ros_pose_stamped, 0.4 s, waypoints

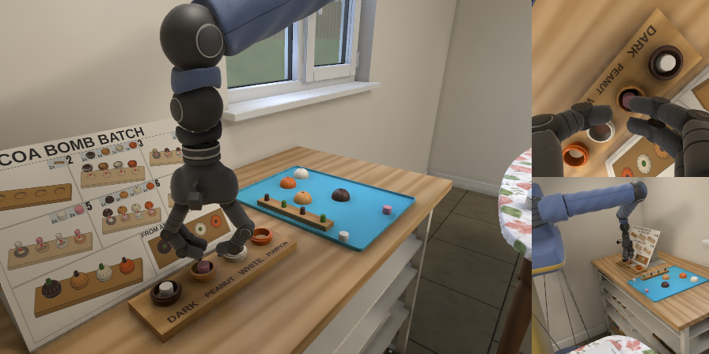R 645 239 65, 0 0 -100, 64 77 0, 18, tips 0 -21 159, 15 19 160, -15 19 160. Base. Camera 173 450 415, 76 -54 -37, -58 -81 -1
pose: {position: {x: 0.6453, y: 0.2394, z: 0.0647}, orientation: {x: 0.340, y: 0.940, z: -0.001, w: 0.002}}
gripper: {position: 0.0182}
thumb: {thumb_x: 0.0000, thumb_y: -0.0212, thumb_z: 0.1586}
index: {index_x: 0.0152, index_y: 0.0195, index_z: 0.1602}
middle: {middle_x: -0.0152, middle_y: 0.0194, middle_z: 0.1603}
base: {forward: 0.0000, left: 0.0000, turn_left: 0.000}

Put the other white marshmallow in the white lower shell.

pose: {position: {x: 0.6193, y: 0.0973, z: 0.0785}, orientation: {x: 0.340, y: 0.940, z: 0.000, w: 0.001}}
gripper: {position: 0.0184}
thumb: {thumb_x: 0.0000, thumb_y: -0.0209, thumb_z: 0.1586}
index: {index_x: 0.0152, index_y: 0.0197, index_z: 0.1603}
middle: {middle_x: -0.0152, middle_y: 0.0196, middle_z: 0.1603}
base: {forward: 0.0000, left: 0.0001, turn_left: 0.001}
